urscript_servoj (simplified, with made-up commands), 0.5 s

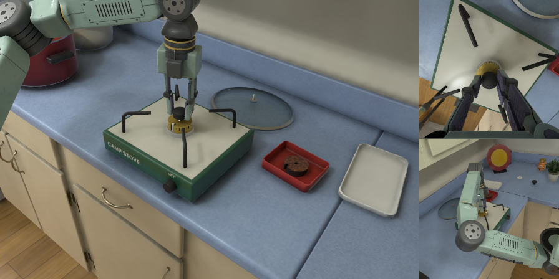R joints -41 115 72 96 63 103 -91, 680 -108 132, 0 0 -100, 48 -88 0, 32. Torso joints 618. Base. Camera 197 -583 575, 62 49 -62, 65 -76 6
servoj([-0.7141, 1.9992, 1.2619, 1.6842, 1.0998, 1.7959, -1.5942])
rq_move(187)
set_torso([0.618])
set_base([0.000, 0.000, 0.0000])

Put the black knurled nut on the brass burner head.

servoj([-0.7079, 1.9587, 1.2546, 1.6997, 1.1337, 1.8045, -1.4085])
rq_move(255)
